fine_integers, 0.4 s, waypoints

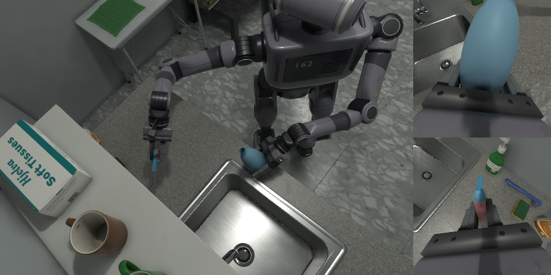R 413 -603 198, 60 -28 -75, -6 -95 31, 22. L 442 -267 56, 32 -80 -50, -94 -21 -27, 76. Camera 793 -303 1126, -42 -11 -90, 6 99 -15
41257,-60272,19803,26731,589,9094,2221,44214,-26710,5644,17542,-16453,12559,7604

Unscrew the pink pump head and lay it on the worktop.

41682,-64775,13070,25211,-6235,11543,2005,44222,-26698,5668,17545,-16449,12559,6907
